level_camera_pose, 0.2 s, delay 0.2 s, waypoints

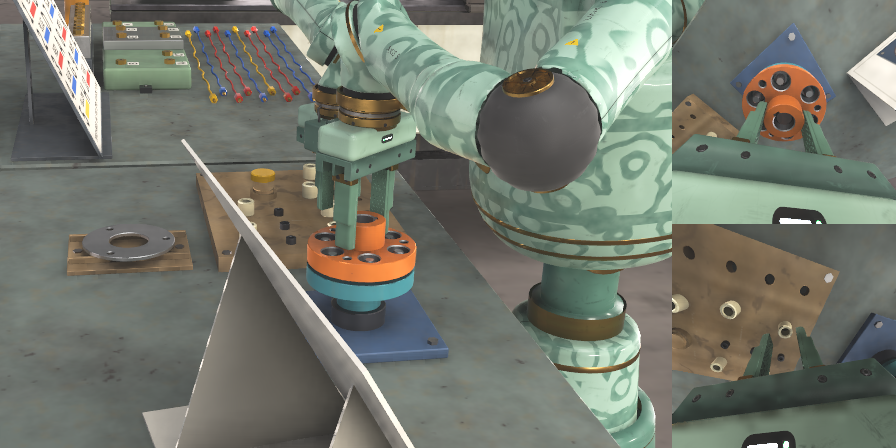R 19 470 1277, 0 100 0, 66 0 -75, 34. L 44 417 1061, -1 100 1, -63 0 -78, 47. Base. Camera 515, 1 36 93, 100 -4 0
R505617569500600500566500425034 L511604515499600501437500422047 B500500500

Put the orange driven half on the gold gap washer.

L511603515499600501437501422038
